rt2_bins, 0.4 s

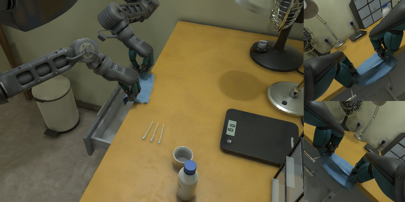R 481 -127 927, 8 9 -99, 92 37 11, 0, tips 15 42 125, 22 49 125, 4 51 126, -13 47 122. L 462 -9 931, 12 -6 -99, -99 -10 -11, 0, tips 15 -33 124, 22 -47 124, 4 -45 125, -12 -47 122. Base. Camera 865 -679 1561, -34 62 -71, 88 48 0

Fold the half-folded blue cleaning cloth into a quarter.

0 133 129 127 129 130 128 255 128 128 128 128 128 128 128 128 128 128 128 128 133 129 125 128 129 128 255 128 128 128 128 128 128 128 128 128 128 128 128 128 128 128
